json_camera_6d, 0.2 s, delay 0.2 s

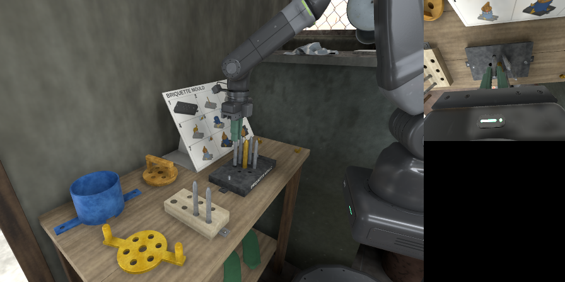R 80 -15 719, 0 91 41, 61 -32 72, 11. Camera 418, 0 -91 -41
{"arm": {"position": [0.080, -0.015, 0.719], "rotation": [-0.790, -0.247, 0.561, 0.613, -0.324, 0.721], "gripper": 0.011}}

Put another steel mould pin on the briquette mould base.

{"arm": {"position": [0.079, -0.008, 0.721], "rotation": [-0.790, -0.248, 0.561, 0.613, -0.324, 0.721], "gripper": 0.000}}
